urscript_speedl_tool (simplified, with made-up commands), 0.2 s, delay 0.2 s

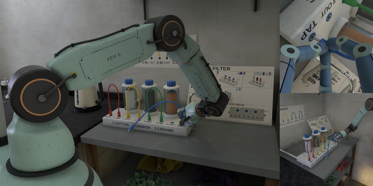R 179 412 1020, -34 51 79, -3 -85 53, 2, tips 0 -6 143, 11 2 145, -10 3 145. Base. Camera 495, -2 27 96, 100 6 0

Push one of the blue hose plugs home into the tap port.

speedl(in_tool([-0.003, -0.014, 0.008, 0.00, 0.00, 0.00]), a=5)
rq_move(255)
set_thumb([0.000, 0.000, 0.000])
set_index([0.000, 0.000, 0.000])
set_middle([0.000, 0.000, 0.000])
set_base([0.000, 0.000, 0.00])
